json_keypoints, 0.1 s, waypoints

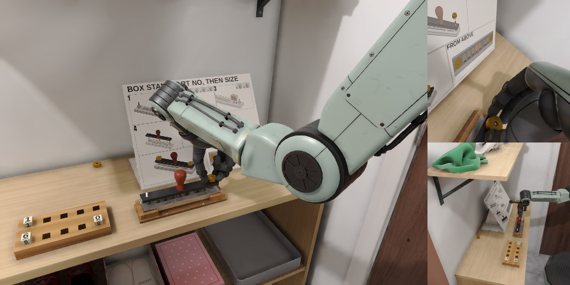R 544 245 66, 0 2 -100, 44 -90 -2, 18, tips 19 36 149, 31 73 150, 8 74 149, -13 50 72. Camera -139 291 508, 89 -6 -45, -6 -100 3
{"arm": {"points": [543.8, 242.1, 186.2, 535.6, 262.1, 66.7, 552.3, 227.9, 65.9], "thumb": [18.6, 36.2, 148.8], "index": [31.0, 73.1, 150.2], "middle": [8.1, 73.8, 148.8], "ring": [-13.5, 50.1, 72.1]}}

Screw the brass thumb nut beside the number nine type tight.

{"arm": {"points": [544.8, 240.5, 186.0, 540.3, 255.0, 66.4, 548.0, 232.7, 65.7], "thumb": [21.7, 42.2, 147.8], "index": [30.0, 71.1, 149.0], "middle": [8.2, 72.5, 148.1], "ring": [-13.5, 50.8, 69.8]}}
